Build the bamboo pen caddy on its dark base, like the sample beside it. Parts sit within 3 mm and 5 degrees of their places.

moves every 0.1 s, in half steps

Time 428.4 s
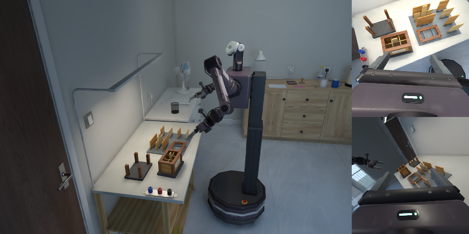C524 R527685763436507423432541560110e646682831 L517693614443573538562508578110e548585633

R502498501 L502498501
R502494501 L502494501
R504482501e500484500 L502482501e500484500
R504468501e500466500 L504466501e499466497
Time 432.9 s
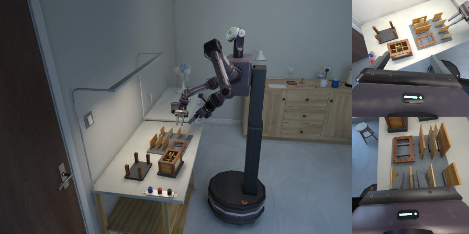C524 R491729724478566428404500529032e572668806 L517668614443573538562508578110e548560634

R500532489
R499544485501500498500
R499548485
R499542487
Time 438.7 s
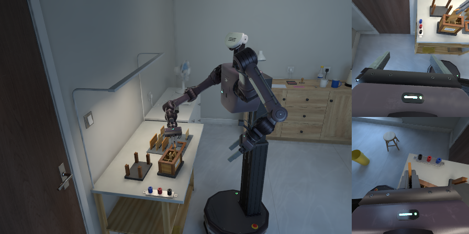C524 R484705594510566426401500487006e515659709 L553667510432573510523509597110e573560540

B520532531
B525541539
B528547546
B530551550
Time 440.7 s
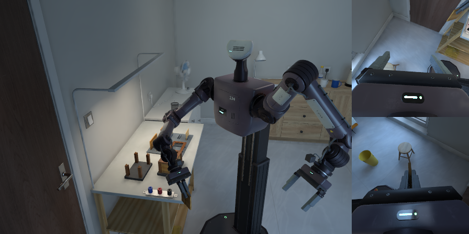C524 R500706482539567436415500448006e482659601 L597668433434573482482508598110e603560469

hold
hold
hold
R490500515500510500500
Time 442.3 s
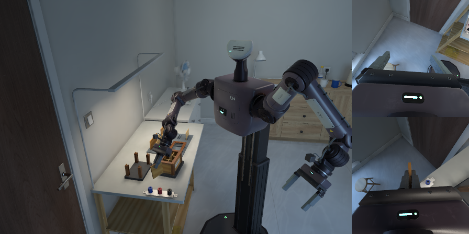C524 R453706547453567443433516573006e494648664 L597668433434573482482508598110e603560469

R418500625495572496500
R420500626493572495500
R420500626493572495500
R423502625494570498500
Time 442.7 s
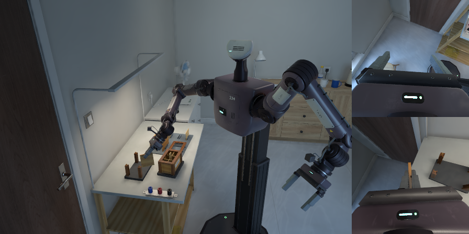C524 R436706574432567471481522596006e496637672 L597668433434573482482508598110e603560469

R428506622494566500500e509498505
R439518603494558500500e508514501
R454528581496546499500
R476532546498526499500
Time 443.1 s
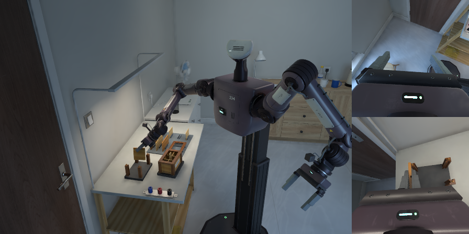C524 R422709597426567499523526594006e497638672 L597668433434573482482508598110e603560469

R493532519500510500500
R500518504
hold
hold
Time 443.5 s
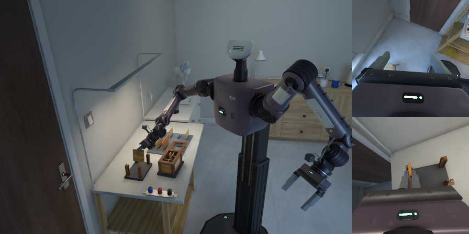C524 R421714599426567503527526593006e498640672 L597668433434573482482508598110e603560469

hold
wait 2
R503500499
hold
hold
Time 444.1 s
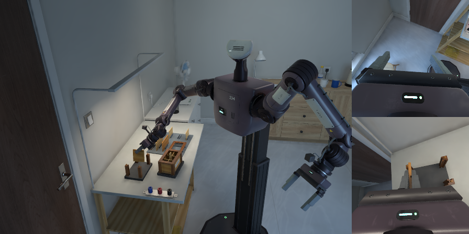C524 R421714599426567503527526593006e498640671 L597668433434573482482508598110e603560469

hold
R484498496
R467500492500498500500
R461502490
R465504491500498500500
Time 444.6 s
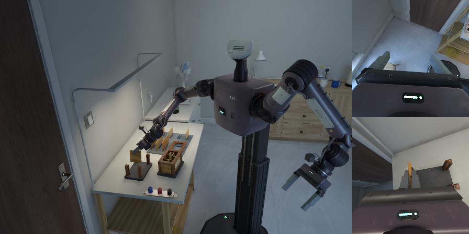C524 R415714597426567502526526593006e497644669 L597668433434573482482508598110e603560469

R476506495
R488508498
R497514501
R501518503
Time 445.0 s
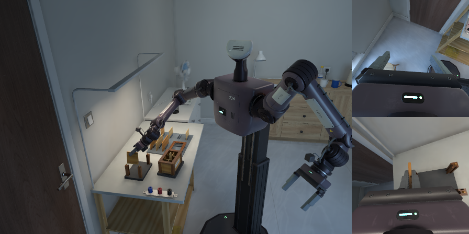C524 R411717596426567502526526593006e496647667 L597668433434573482482508598110e603560469

R502516501
R500512500
R501508503
R501506503
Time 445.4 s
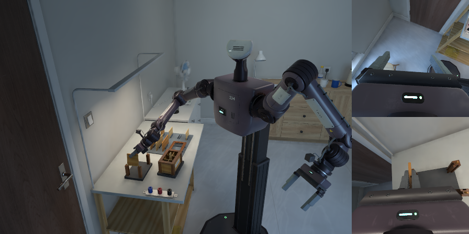C524 R411720596426567502526526593006e496648666 L597668433434573482482508598110e603560469

R501504503
R499502502
R499502502503500499500
R501504498504500500500
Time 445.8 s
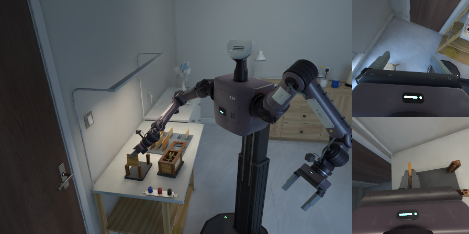C524 R411721596426567502526525593006e496649665 L597668433434573482482508598110e603560469

R501506496513500499500
R501506492523498496500
R498506489525498497500
R500502489522500498500
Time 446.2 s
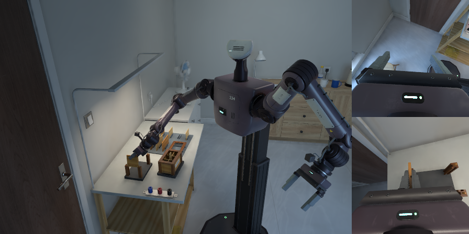C524 R411722594427568512526511596007e494653660 L596668433434573482482508598110e603560469

R502502490518500498500
R503504493513500499500
R501504496506500500500
hold
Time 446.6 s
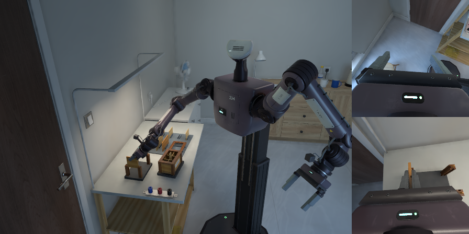C524 R411723593428567519526500597006e492655656 L597668433434573482482508598110e603560469

hold
R502512501
R499528502
R499542502502500501500
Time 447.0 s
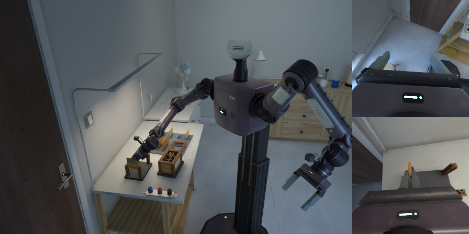C524 R411726593428567519526501597006e492655655 L597668433434573482482508598110e603560469

R502548501
R502552501
R500548500
R502536501
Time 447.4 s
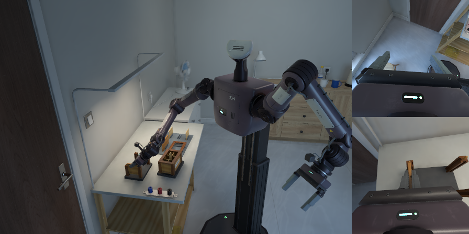C524 R411737593428566520526500597006e490658651 L597668433434573482482508598110e603560469

R502522501
R502510501
R502502501
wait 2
R502502501500500500515
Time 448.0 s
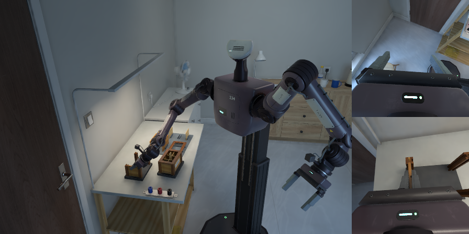C524 R411740593428566520526500597006e490659650 L597668433434573482482508598110e603560469

hold
hold
hold
hold
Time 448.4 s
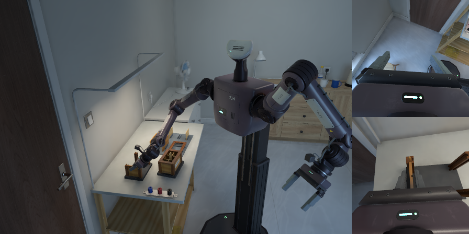C524 R411741592428566520526500597021e490659649 L597668433434573482482508598110e603560469

hold
R501488503
R501470503
R502444507
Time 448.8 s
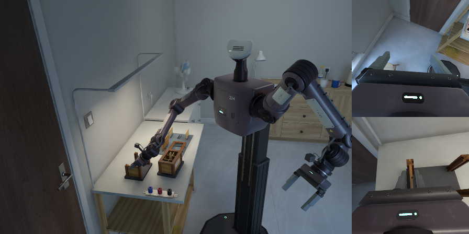C524 R411738592428566520526500597021e490658651 L597668433434573482482508598110e603560469

R505418515500504500500
R512414543498514499500
R524432584500526500500
R531458615500534500511
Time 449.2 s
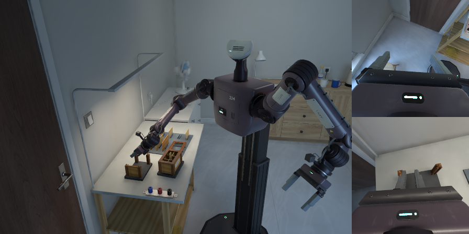C524 R414720605431566529539500592021e495654660 L597668433434573482482508598110e603560469

R534480631500540500500e560508546
R538496636500542500500e564514539
R540502637500544500500e564514533
R540502637502544501500e567514527
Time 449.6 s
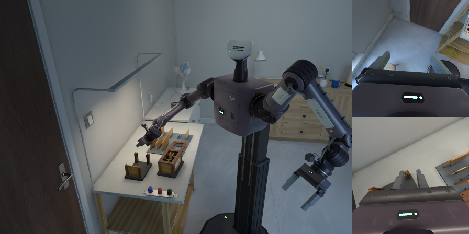C524 R422718634443567548565501576032e509656670 L597668433434573482482508598110e603560469

R543502636502544501500e567514521
R544502637500544500500e565516516
R544502637500544500500
R544502637501544498500
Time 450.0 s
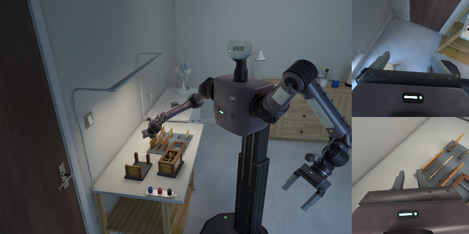C524 R431718663461567564585501552032e524658674 L597668433434573482482508598110e603560469

R544502632501542498500
R544502632502542501500
R545502630502544501500
R545502628500544500500
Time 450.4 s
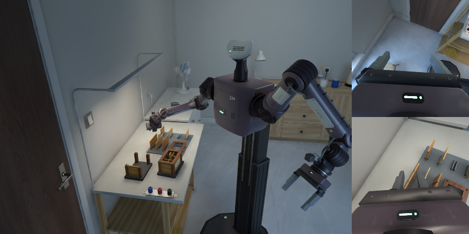C524 R441719692483567573598500522032e533662674 L597668433434573482482508598110e603560469

R543500628500542500500
R543500628500542500500
R544500626501542498500
R542506621503540499500
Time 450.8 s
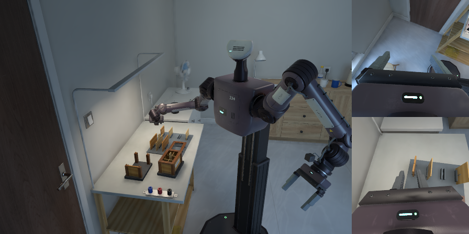C524 R449719716505567574600500494032e533663672 L597668433434573482482508598110e603560469

R538514613502538501500
R531532593500530500500
R521550564500520500500
R513552535502512501500
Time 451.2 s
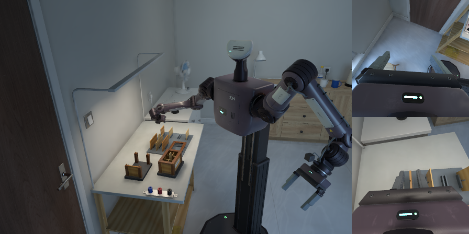C524 R456726736522567571596499471032e525661672 L596668433434573482482508598110e602560469

R506540513
R501524503
hold
R503500499
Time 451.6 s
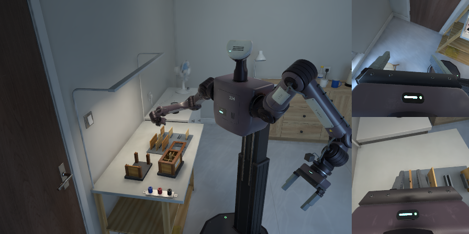C524 R456732738523566571595500469032e521661671 L596668433434573482482508598110e602560469

hold
hold
hold
R496506488
R491518479
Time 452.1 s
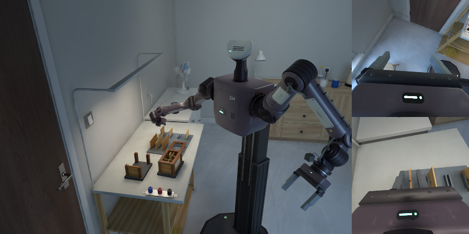C524 R456733737523566571595500469032e521661671 L596668433434573482482508598110e602560469

R495532490500498500500
R502538505
R506536513
R504526512
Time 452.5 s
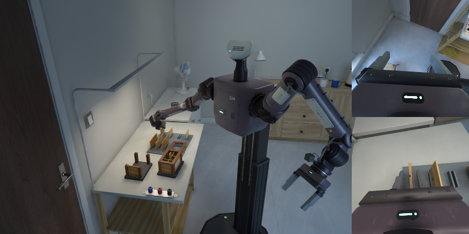C524 R455741737523566572595500470032e516662669 L596668433434573482482508598110e602560469

R503512508
hold
R503498499
R503498499499500502468
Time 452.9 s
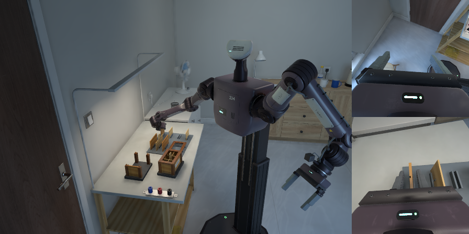C524 R455743738522566571595500470032e515662668 L596668433434573482482508598110e603560469

hold
hold
hold
hold
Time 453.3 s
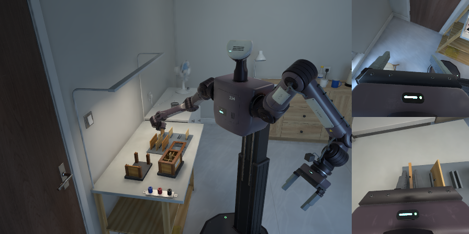C524 R455743738522567571595500470012e515662668 L596668433434573482482508598110e603560469

hold
hold
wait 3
R503482499
R503458499
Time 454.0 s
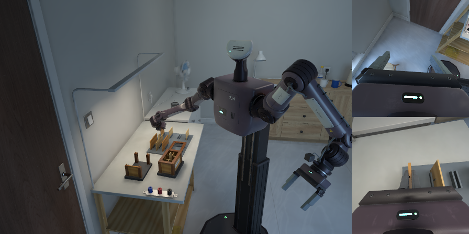C524 R455741738522567571595500470006e516662669 L596668433434573482482508598110e603560469

R502428501
R502404501
R501392496
R501392487502496501500
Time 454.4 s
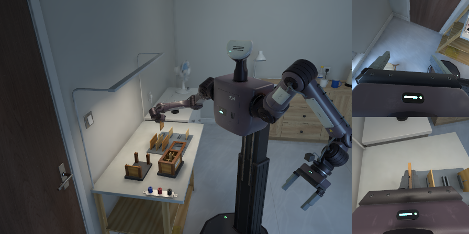C524 R455722738521567571596501471006e525660673 L597668434434573482482508598110e603560469

R491408456501480503500
R481430420500464504500
R474458394500452506500
R470482377499446508500
